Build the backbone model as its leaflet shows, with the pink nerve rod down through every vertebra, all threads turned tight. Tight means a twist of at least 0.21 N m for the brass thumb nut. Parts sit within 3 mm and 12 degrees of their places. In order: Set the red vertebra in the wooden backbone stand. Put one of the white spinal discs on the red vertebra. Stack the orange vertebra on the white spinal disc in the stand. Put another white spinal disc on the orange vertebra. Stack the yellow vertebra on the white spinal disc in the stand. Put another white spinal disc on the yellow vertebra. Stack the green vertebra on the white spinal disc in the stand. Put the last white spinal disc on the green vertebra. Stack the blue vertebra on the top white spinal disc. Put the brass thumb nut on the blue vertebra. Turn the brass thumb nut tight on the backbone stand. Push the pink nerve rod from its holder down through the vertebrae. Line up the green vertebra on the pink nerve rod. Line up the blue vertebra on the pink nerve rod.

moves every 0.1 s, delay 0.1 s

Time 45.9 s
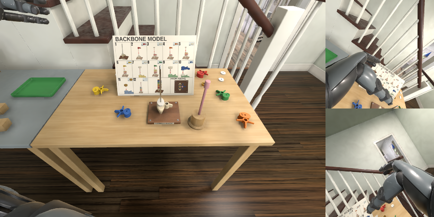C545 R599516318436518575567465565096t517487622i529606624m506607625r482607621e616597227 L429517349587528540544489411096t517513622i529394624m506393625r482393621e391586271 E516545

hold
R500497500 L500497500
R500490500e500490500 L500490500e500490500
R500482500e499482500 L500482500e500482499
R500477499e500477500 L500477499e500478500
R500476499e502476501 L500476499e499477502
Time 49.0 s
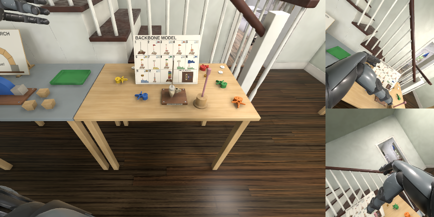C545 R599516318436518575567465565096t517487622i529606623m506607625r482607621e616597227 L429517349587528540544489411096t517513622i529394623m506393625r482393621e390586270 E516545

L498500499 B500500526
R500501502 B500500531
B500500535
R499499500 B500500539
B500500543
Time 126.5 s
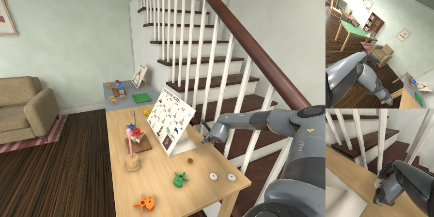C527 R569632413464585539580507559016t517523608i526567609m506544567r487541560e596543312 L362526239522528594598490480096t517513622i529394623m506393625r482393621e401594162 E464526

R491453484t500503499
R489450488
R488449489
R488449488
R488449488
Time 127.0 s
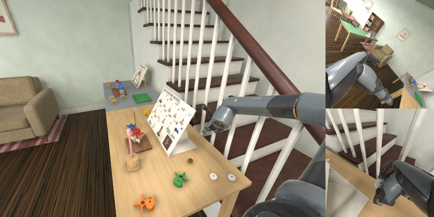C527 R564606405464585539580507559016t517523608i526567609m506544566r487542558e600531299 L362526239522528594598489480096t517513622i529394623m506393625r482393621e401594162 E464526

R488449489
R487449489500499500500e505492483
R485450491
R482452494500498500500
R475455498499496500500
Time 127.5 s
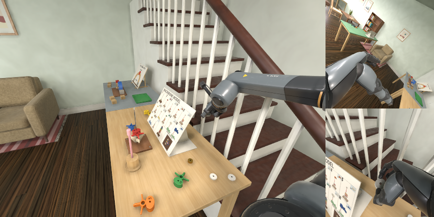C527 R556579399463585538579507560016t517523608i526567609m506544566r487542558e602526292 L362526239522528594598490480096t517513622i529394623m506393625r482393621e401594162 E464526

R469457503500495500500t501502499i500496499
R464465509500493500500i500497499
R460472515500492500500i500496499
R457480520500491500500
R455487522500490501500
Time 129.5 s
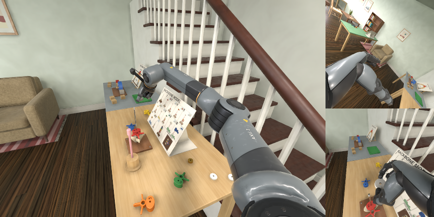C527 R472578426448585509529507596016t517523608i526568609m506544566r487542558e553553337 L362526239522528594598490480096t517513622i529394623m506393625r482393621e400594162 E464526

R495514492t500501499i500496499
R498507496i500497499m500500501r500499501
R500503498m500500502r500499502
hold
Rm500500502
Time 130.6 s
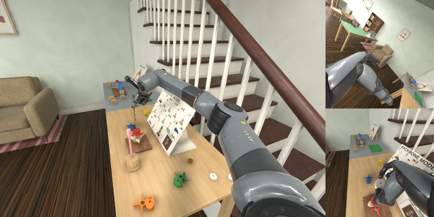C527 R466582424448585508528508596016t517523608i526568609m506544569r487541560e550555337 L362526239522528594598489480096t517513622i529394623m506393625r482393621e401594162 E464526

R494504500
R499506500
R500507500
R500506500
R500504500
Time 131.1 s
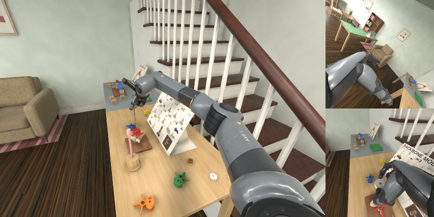C527 R464585424448585508528508596016t517523608i526568609m506544569r487541560e548556337 L362526239522528594598489480096t517513622i529394623m506393625r482393621e401594162 E464526

hold
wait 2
R500504500
R500509500
R500515500
R500518500
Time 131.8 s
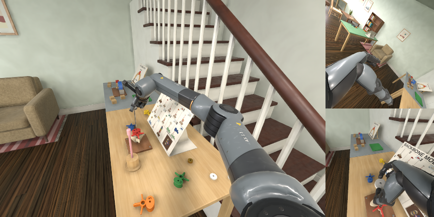C527 R464588424448585508528507596016t517523608i526568609m506544569r487541560e549557337 L362526239522528594598489480096t517513622i529394623m506393625r482393621e401594162 E464526

R500522499
R500525499
R500529499
R500532499
R501534499
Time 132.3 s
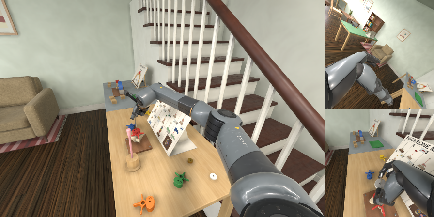C527 R464602424448585508528508596016t517523608i526568609m506544569r487541560e549563337 L362526239522528594598489480096t517513622i529394623m506393625r482393621e401594162 E464526

R501532499
R500529499i500495498
R500525499500500501500m500500499
R500519499t501502500
R500514499i500494498m500500498r500501499
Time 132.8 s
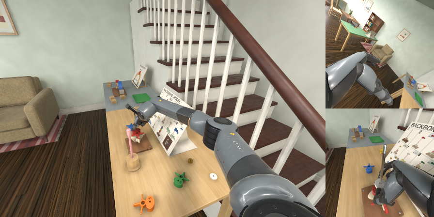C527 R464618424448585508528508596016t517523608i526568609m506544568r487541560e548569337 L362526239522528594598489480096t517513622i529394623m506393625r482393621e401594161 E464526

R500510499t501502499r500501498
R500507499t500502499i499496498
R500504499t500501500i500499500r500499500
Rt500499500i500501500m500500501r500499502
Rt500498500i500501500
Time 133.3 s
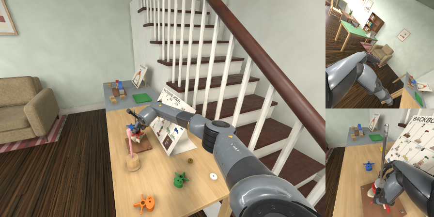C527 R464623424448585508528508596016t518523608i526569609m506544567r487542559e548570336 L362526239522528594598489480096t517513622i529394623m506393625r482393621e401594161 E464526

Rt500497500i500502500r500500501
Rt500497500i500502500
Rt500494500i501506500m500500501r500500501
Rt500496500i501507500m500500504r500499503
Ri501504500m500500505r500499505
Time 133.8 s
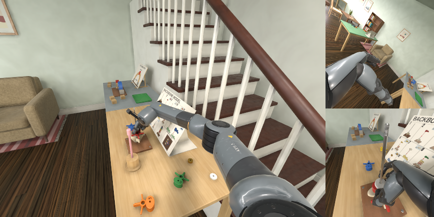C527 R464623424448585508528508596024t517518608i526574610m506544568r487541561e548570337 L362526239522528594598489480096t517513622i529394623m506393625r482393621e401594162 E464526

Rm500500505
R501499500m500500504r500500503
R504495499
R508490499r500500501
R513486498r500500501
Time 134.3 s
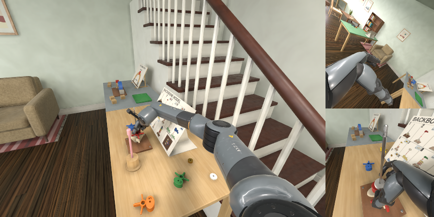C527 R465621424448585509528508596027t517517608i527576610m506544574r487540566e550569336 L362526239522528594597489480096t517513622i529394623m506393625r482393621e401594162 E464526

R517483497
R521481497
R522481497
R518485497
R512491498
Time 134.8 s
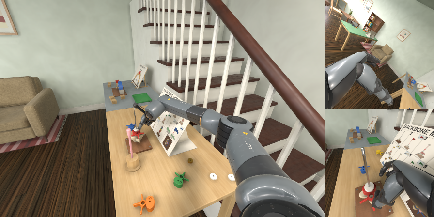C527 R475612423448585509528507596027t517517608i527576610m506544575r487540567e561564335 L362526239522528594597489480096t517513622i529394623m506393625r482393621e401594162 E464526

R506496500
R501499500
hold
hold
R501493498
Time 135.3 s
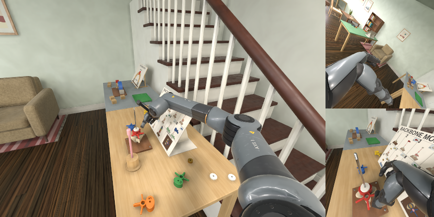C527 R477610422448585509528508596027t517517608i527576610m506544575r487540567e562564335 L362526239522528594597489480096t517513622i529394623m506393625r482393621e401594162 E464526

R502484496500501501500
R504473493500502503500
R505464491500503504500
R507456489501504504500
R507451487501504505500
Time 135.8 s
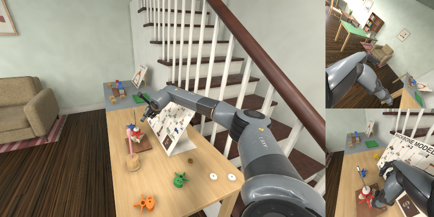C527 R480594418444582512532508594027t517517608i527576610m506544575r487540567e569557333 L362526239522528594597489480096t517513622i529394623m506393625r482393621e401594162 E464526

R507449487501504505500
R507450487501504505500
R507449487501504505500
R508450486501504505500
R510452481501505506500
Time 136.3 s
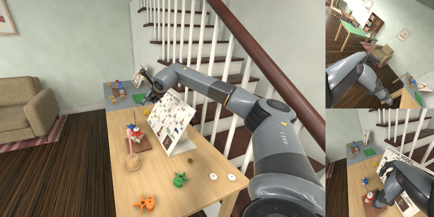C527 R484566410437575519539509592027t517517608i527576610m506544575r487540567e576547328 L362526239522528594597489480096t517513622i529394623m506393625r482393621e401594162 E464526

R513455476501505506500
R517462469501504506500
R520469463501504506500
R520477463501504505500
R518484468501504504500
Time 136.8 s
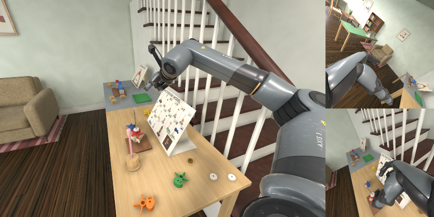C527 R493546393431567528546511588027t517517608i527576610m506544575r487540567e589538317 L362526239522528594597489480096t517513622i529394623m506393625r482393621e401594162 E464526

R513489477
R508493485500501501500
R503498493
R501500499
hold
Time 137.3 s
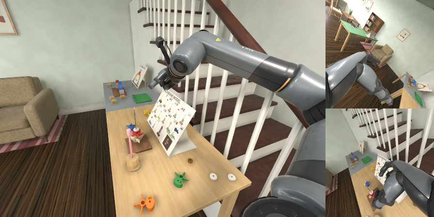C527 R497542386430565530548511587027t517517608i527576610m506544575r487540567e594534310 L362526239522528594597489480096t517513622i529394623m506393625r482393621e401594162 E464526

hold
hold
B500500506
B500500518
B500500532
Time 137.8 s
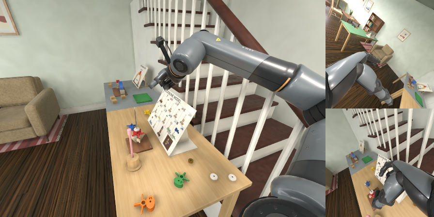C527 R497542386430565530548512587027t517517608i527576610m506544575r487540567e594534309 L362526239522528594598490480096t517513622i529394623m506393625r482393621e400594161 E464526

R498500499 L499500498 B500500544
R497500499 B500500553
R498499499 L499500498 B500500562
B500500568
R499500499 B500500572
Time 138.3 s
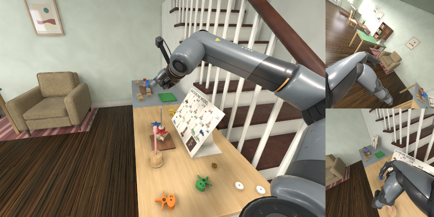C527 R497542386430565530548512587027t517517608i527576610m506544575r487540567e594534310 L362526239522528594597489480096t517513622i529394623m506393625r482393621e401594161 E464526

L500500499 B500500575
B500500576
B500500574
B500500569
B500500563
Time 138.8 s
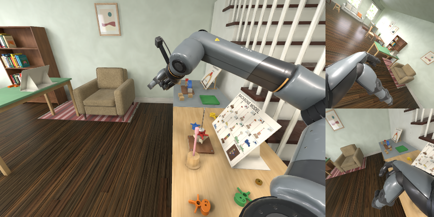C527 R496542386430565530548512587027t517517608i527576610m506544575r487540567e594534310 L362526239522528594597489480096t517513622i529394623m506393625r482393621e401594162 E464526

B500500555
R501500501 L501500501 B500500546
R502500501 B500500535
R502500500 B500500522
R502500500 L501499501 B500500509
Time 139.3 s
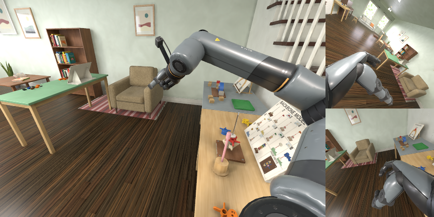C527 R497542386430565530548512587027t517517608i527576610m506544575r487540567e594534310 L362526239522528594597489480096t517513622i529394623m506393625r482393621e401594162 E464526

R502500500 L501499502 B505500501
B514500499
B526500499
B537500500
B547500500
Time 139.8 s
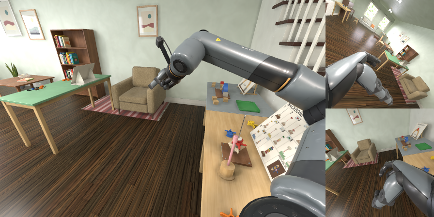C527 R497542386430565530548511587027t517517608i527576610m506544575r487540567e593534310 L362525239522528594598490481096t517513622i529394623m506393625r482393621e400594162 E464526

B555500500
B560500500
B563500500
B564500501
B562500501
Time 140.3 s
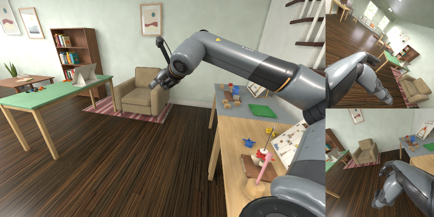C527 R497542386430565530548512587027t517517608i527576610m506544575r487540567e594534310 L362526239522528594598489480096t517513622i529394623m506393625r482393621e401594162 E464526

B558500500
B552500500
B544500500
B535500500
B524500500
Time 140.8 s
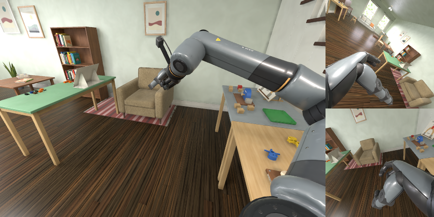C527 R497543386430565530548512587027t517517608i527576610m506544575r487540567e595534309 L362526239522528593597489480096t517513622i529394623m506393625r482393621e401594161 E464526

R502498498 B512500500
B504500499
B505500494
B510500487
B516500480
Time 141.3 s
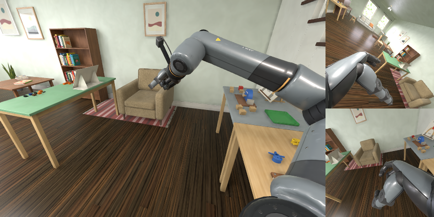C526 R497542386430565530548511587027t517517608i527576610m506544575r487540567e593534311 L362525239522527594598490480096t517513622i529394623m506393625r482393621e400594163 E464526

R498503504 L498502505 B522499474
R500502502 L499501504 B528499468
B533499463
R501500501 B537499459
B541498452
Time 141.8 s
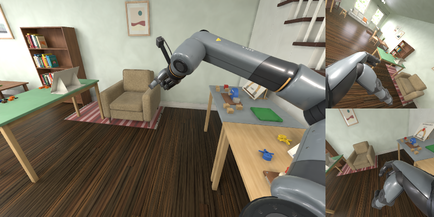C527 R497542386430565530548512587027t517517608i527576610m506544575r487540567e594534310 L362526240522528594598490480096t517513622i529394623m506393625r482393621e400594162 E464526

B546498447
L501500502 B551497443
R501501501 B554497439
R501501501500501500500 B557496435
B561496433
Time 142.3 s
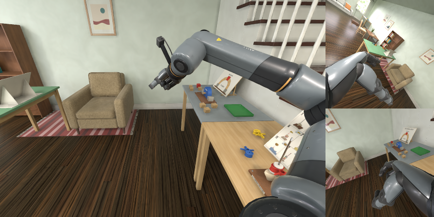C527 R498542386430565531549511587027t517517608i527576610m506544575r487540567e595534309 L362526240522528594597489480096t517513622i529394623m506393625r482393621e401594162 E464526

B564496430
R500501502 L500500503 B566495427
B568495423
B570495421
B571494421
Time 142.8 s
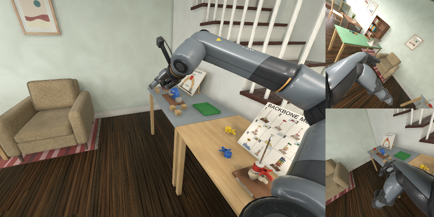C527 R498542386430565531549511586027t517517608i527576610m506544575r487540567e595534309 L362526240522528594597489480096t517513622i529394623m506393625r482393621e401594162 E464526

B572494419
B572494420
B572494421
B571494421
B571494422
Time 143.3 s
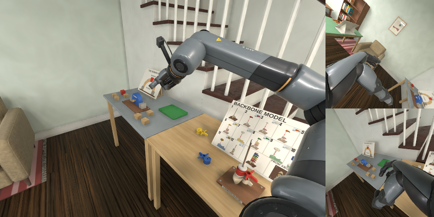C527 R498542386430565531549511586027t517517608i527576610m506544575r487540567e595534309 L362526240522528594597489480096t517513622i529394623m506393625r482393621e401594162 E464526

B570494423
B568495425
B565495428
B563495430
B561495432
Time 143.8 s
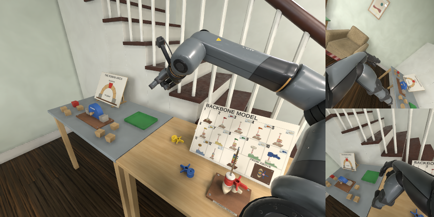C527 R498542386430565531549511586027t517517608i527576610m506544575r487540567e595534309 L362526240522528594597489480096t517513622i529394623m506393625r482393621e401594162 E464526

B557496437
B553496442
B550496446
L502499498 B546497451
B541497458
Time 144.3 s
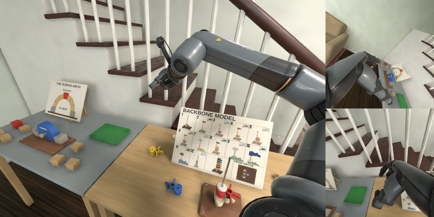C527 R498542386430565531549512586027t517517608i527576610m506544575r487540567e594534309 L362526240522528594597489480096t517513622i529394623m506393625r482393621e401594161 E464526

R500499499 B537498463
L501499498 B532498469
R500499499 L500499498 B527499476
B522499482
L501499497 B516499487
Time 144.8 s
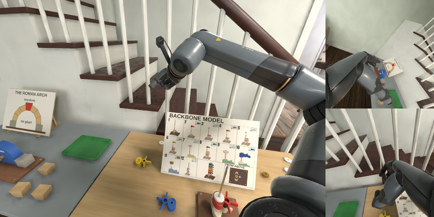C527 R497542386430565531549512587027t517517608i527576610m506544575r487540567e594534309 L362526240522528593597489480096t517513622i529394623m506393625r482393621e401594161 E464526

R500499498 B511499491
R500499498 L501500497 B506499496
B501499496
B499499489
B499499476
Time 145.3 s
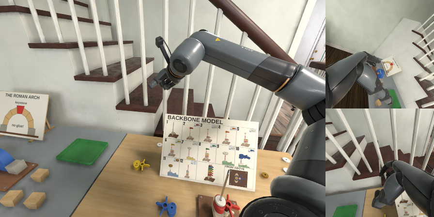C527 R497542386430565531549512586027t517517608i527576610m506544575r487540567e594534310 L362526239522528594598489480096t517513622i529394623m506393625r482393621e401594162 E464526

R502500500 L501499502 B500499462
B500499452
R502501502 B500499445
B500499439
R501499499 L501500499 B500499433
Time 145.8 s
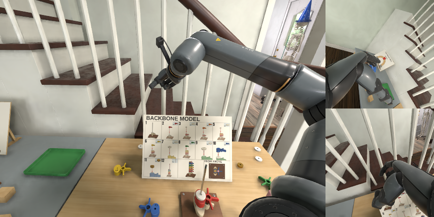C527 R498542386430565531549512586027t517517608i527576610m506544575r487540567e594534309 L362526240522528594597489480096t517513622i529394623m506393625r482393621e401594162 E464526

B499499428
R501500500 L500500501 B499499424
B499499422
B499499422
B499499425
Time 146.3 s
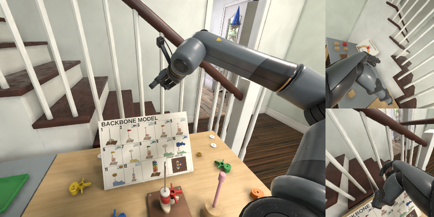C527 R498542386430565531549512587027t517517608i527576610m506544575r487540567e594534309 L362526240522528594597489480096t517513622i529394623m506393625r482393621e401594162 E464526

B499499429
B499499435
B498499442
B498499450
B499499459
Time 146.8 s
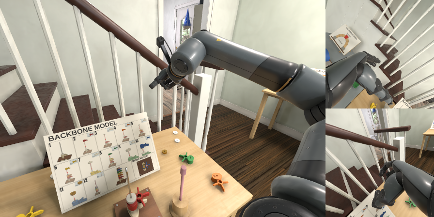C527 R498542386430565531549512587027t517517608i527576610m506544575r487540567e594534309 L362526240522528594597489480096t517513622i529394623m506393625r482393621e400594162 E464526

R499500499 L500500498 B499499469
R498500500 B499499481
B499499492
R498499499 L499500498
R498500499500499500500
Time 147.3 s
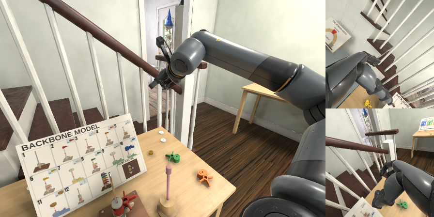C527 R497542386430565531549512587027t517517608i527576610m506544575r487540567e594534310 L362526239522528594598490480096t517513622i529394623m506393625r482393621e401594162 E464526

hold
hold
hold
B500500500 E500506
E500527
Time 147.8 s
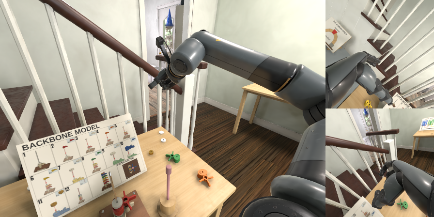C527 R497542386430565530548512587027t517517608i527576610m506544575r487540567e594534310 L362525239522528594598489480096t517513622i529394623m506393625r482393621e401594162 E464527

E501554
E501571
E501565
E501542
hold
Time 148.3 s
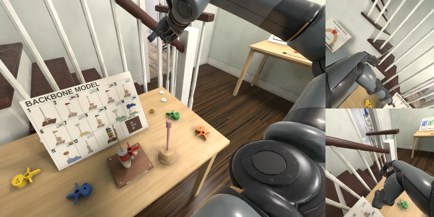C544 R498535388430565530548512587027t517517608i527576610m506544575r487540567e594526311 L362518242522528593597489480096t517513622i529394623m506393625r482393621e400587164 E464544

hold
hold
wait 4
Rt500497505i500504507
Rt500489513i501514514
Rt500478515i502524514
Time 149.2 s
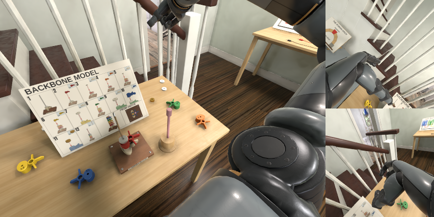C546 R498534388430565530549512587029t517515610i527579614m506544575r487540567e595526312 L362518243522528593597489480096t517513622i529394623m506393625r482393621e400586165 E464545

Rt500474509i502523507
hold
Ri501505499
Rt500497499
hold
R502500499t500503501i500497501
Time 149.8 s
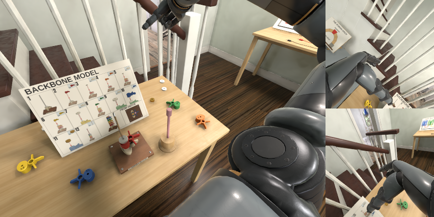C546 R498534388430565530549512587070t517488622i529605624m506544575r487540567e595526312 L362518243522528593597489480096t517513622i529394623m506393625r482393621e400586165 E464545

R508502498500501500500t500508501i499491501
R516506497499503499500t500510501i499489501
R526511494499505498500t500510501i499489500
R532518491498507497500i500496500
R533528488497510497500t500506500i500496500
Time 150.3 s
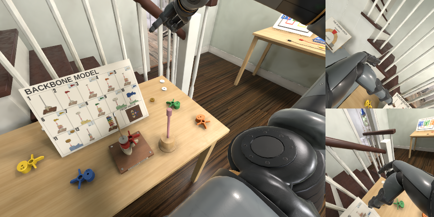C546 R507538386433567534554511583053t517498624i528592625m506544575r487540567e600521301 L362518243522528593597489480096t517513622i529394623m506393625r482393621e400586165 E464545

R531537487496513496500t500505500i500496500m500500499r500500499
R530541486495514496500t499500500i500500499m500500499
R529541486495514496500t499500500i500499500m500500501r500499500
R529541486495515495500m500500501r500500501
R528541486495515495500
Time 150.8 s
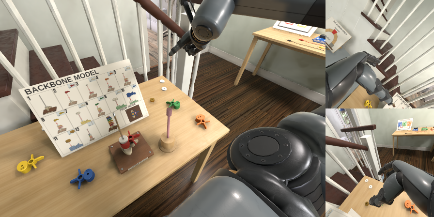C546 R524560379448573544574513566049t517502624i528590625m506544575r487540566e602515290 L362518243522528593597489480096t517513622i529394623m506393625r482393621e400586165 E464545

R528541487495514496500t500501500e500499498
R528541487495514496500
R529541486495515496500
R529542486495515495500
R528541486495514495500
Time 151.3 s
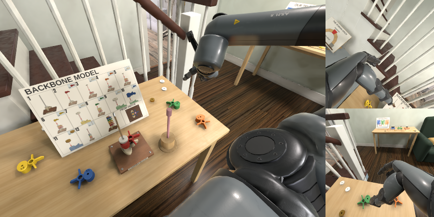C546 R541583372467581549590512542047t516503624i527589625m506544575r487540567e601514290 L362518243522528593597489480096t517513622i529394623m506393625r482393621e400586165 E464545

R527542486495514496500
R525543485495513496500
R521544483496510497500
R515545480498507498500
R510545478499504499500
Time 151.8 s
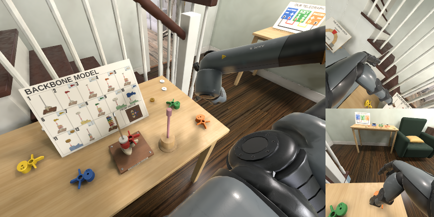C546 R555607364483586548598508520047t516503624i527589625m506544575r487540567e599518298 L362518243522528593597489480096t517513622i529394623m506393625r482393621e400586165 E464545

R505541479499502499500
R503533482
R502522487499501500500
R501513492
R500506496
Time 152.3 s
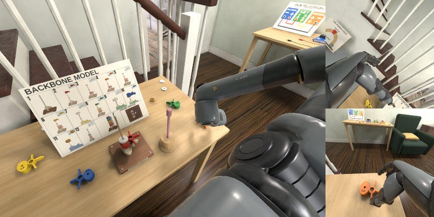C546 R557625355485587548598508516047t516503624i527589625m506544575r487540567e599525305 L362518243522528593597489480096t517513622i529394623m506393625r482393621e400586165 E464545

R500503498
R500501500
hold
hold
R498503508i500499500
